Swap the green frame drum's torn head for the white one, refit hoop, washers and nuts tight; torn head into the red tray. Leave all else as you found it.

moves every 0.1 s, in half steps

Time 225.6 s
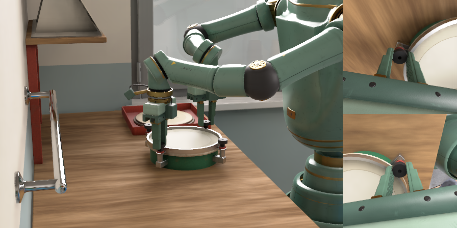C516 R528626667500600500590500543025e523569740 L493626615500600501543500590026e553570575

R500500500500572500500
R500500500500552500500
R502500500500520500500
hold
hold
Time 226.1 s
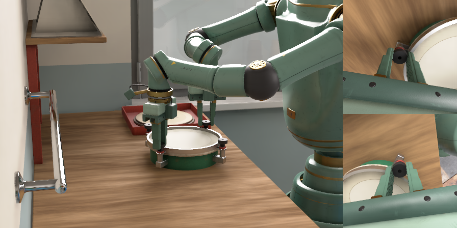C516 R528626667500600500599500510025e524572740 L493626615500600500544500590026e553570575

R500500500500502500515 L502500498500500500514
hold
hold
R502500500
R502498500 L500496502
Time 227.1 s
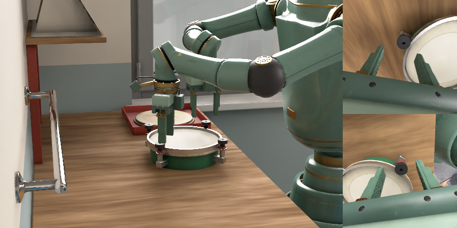C516 R527619670500600500596500527060e523566743 L498620613499600500528500596060e555566568

R484460554500426500513 L582458460500426500513e538458416
R483462560500420500500 L594462455500420498500
R483464562500420500512 L598464453501418496512
R482464564502418500500 L598464451500416498500
R482466564502418500511 L600466452500416498512
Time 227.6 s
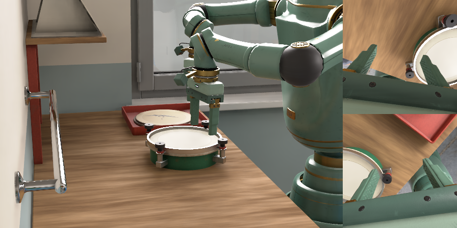C516 R522609686499600500552501586085e526552759 L522609601499600500455499590085e569555546

R484470558500424498500 L594470455501422496500
R484474554500432498504 L584474459501430496503
R489482541502450500500 L564482471500448498500
R495490525502470500500 L541492482500466498500
R496496511500486500500 L521498490
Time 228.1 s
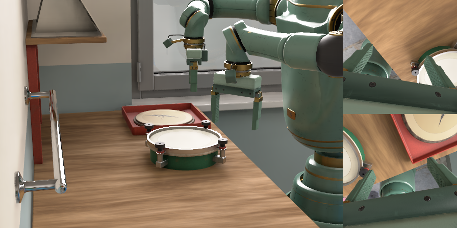C516 R518603699500600500498500600100e532544770 L542604592499600500414499551100e585547534

R497500503500496500500 L507500497500496498500
hold
hold
hold
hold
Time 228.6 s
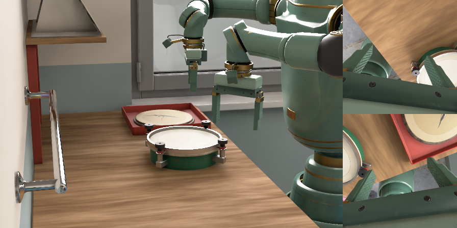C516 R518603699500600500498500600100e533544770 L542604592500600500414500550100e586547534

hold
hold
hold
hold
hold
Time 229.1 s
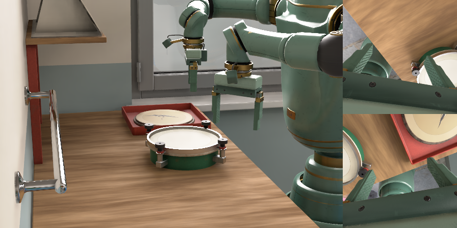C516 R518603699500600500498500600100e533544770 L542604592500600500414500550100e586547534

done
